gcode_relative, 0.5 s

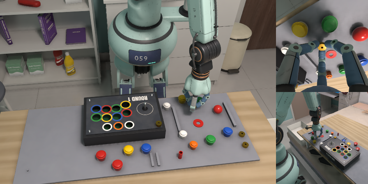R 365 165 823, 1 1 -100, 78 63 1, 15, tips 0 -16 146, 13 8 147, -14 8 146. Base. Camera 1059 -87 1583, -71 4 -70, 5 100 1

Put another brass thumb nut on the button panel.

G91 G1 X-13.7 Y-52.1 Z23.4 A-0.3 B0.0 C34.5 S0.2
M100 (thumb) 0.0 2.5 -1.5
M100 (index) -2.9 -1.8 -2.0
M100 (middle) 2.8 -1.4 -2.3
